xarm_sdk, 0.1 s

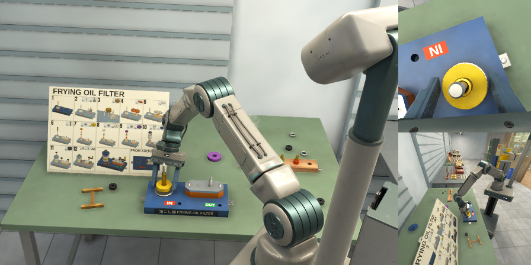R 584 -162 59, -16 44 -88, 94 34 0, 62. Base. Camera -195 785 1060, 47 -70 -54, -81 -58 4
arm.set_servo_cartesian([584.1, -161.8, 58.6, -179.9, -28.0, 109.6])
arm.set_gripper_position(482)
base.move(0.0, 0.0, 0.0)

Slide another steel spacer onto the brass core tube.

arm.set_servo_cartesian([584.6, -162.6, 73.5, -180.0, -27.5, 109.6])
